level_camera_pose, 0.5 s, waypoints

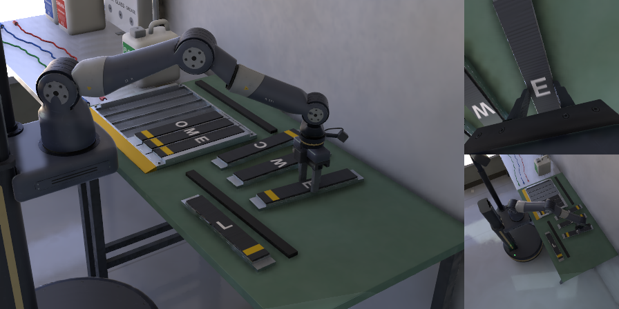R 225 997 1574, 0 100 0, 46 0 -89, 49. Base. Camera 1026, 1 50 87, 100 -2 0
R556749643500600500546500411049 B500500500

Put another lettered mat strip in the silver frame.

R551734651500600500547500412040
